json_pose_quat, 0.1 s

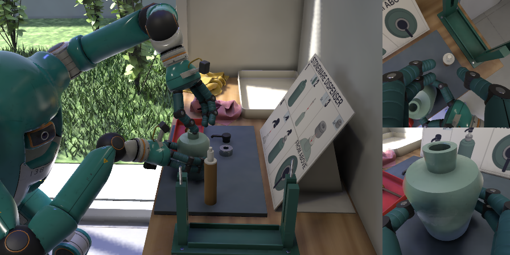R 559 62 68, 64 67 -38, 72 -69 0, 78, tips 0 -50 145, 12 45 146, -12 46 147. L 610 -29 215, 43 -18 -89, -39 -92 0, 31, tips 0 25 146, 12 -24 147, -12 -23 147. Base. Camera 857 -875 651, -27 85 -45, 96 30 -2
{"right": {"position": [0.559, 0.062, 0.068], "rotation": [0.221, -0.764, -0.326, -0.511], "gripper": 0.078, "thumb": [0.000, -0.050, 0.145], "index": [0.012, 0.045, 0.146], "middle": [-0.012, 0.046, 0.147]}, "left": {"position": [0.610, -0.029, 0.215], "rotation": [0.048, 0.952, -0.192, 0.235], "gripper": 0.031, "thumb": [0.000, 0.025, 0.146], "index": [0.012, -0.024, 0.147], "middle": [-0.012, -0.023, 0.147]}, "base": [0.000, 0.000, 0.000]}

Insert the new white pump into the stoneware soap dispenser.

{"right": {"position": [0.559, 0.062, 0.065], "rotation": [0.219, -0.765, -0.326, -0.510], "gripper": 0.063, "thumb": [0.000, -0.019, 0.141], "index": [0.012, 0.021, 0.141], "middle": [-0.012, 0.022, 0.144]}, "left": {"position": [0.621, -0.037, 0.187], "rotation": [0.048, 0.952, -0.197, 0.230], "gripper": 0.030, "thumb": [0.000, 0.024, 0.146], "index": [0.012, -0.023, 0.146]}}
